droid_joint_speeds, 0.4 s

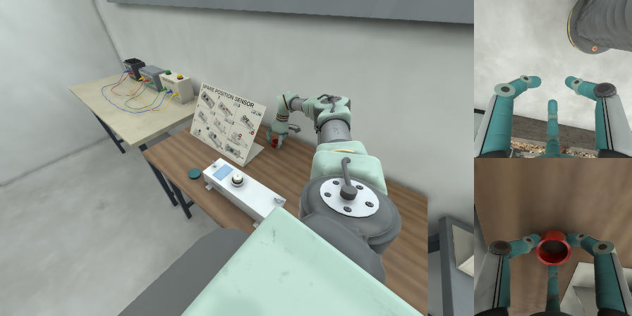R joints 76 73 -100 49 -101 83 57, 398 -701 23, 0 0 -100, 29 96 0, 49, tips 0 -31 146, 28 16 146, -30 17 146. L joints 121 75 -124 137 -117 98 -98, 322 340 160, 0 0 -100, -61 -79 0, 45, tips 0 31 147, 26 -15 147, -26 -16 146. Torso joints 412. Base. Head -46 46. Camera 81 -59 598, 49 -50 -72, -72 -70 0

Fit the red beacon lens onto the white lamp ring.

[0.39, 0.37, -0.02, 0.70, -0.43, 0.34, 0.21, 0.76, 0.000, 0.000, 0.000, 0.000, 0.000, 0.000, 0.000, 0.000, 0.000, 0.00, 0.00, 0.00, 0.01, 0.00, 0.00, 0.00, 0.68, 0.000, 0.000, 0.000, 0.000, 0.000, 0.000, 0.000, 0.000, 0.000, 0.000, 0.000, 0.000, 0.000, 0.00, 0.00]
